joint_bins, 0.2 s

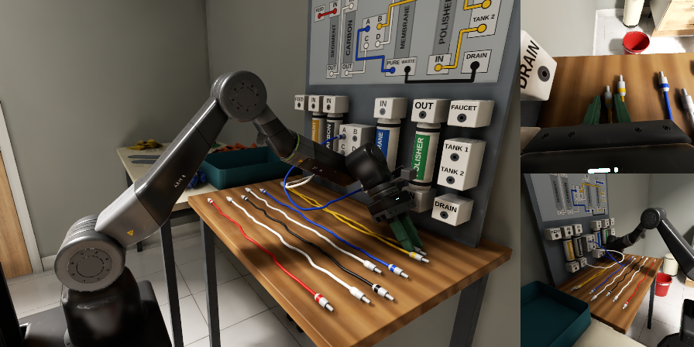R joints 8 53 63 -45 62 99, 696 -277 816, 5 -64 -76, -100 -8 0, 24. Torso joints 273. Base. Camera 95 -628 1171, 47 83 -29, 87 -50 -1

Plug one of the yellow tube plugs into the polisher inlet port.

128 128 128 128 128 128 0 128 128 128 128
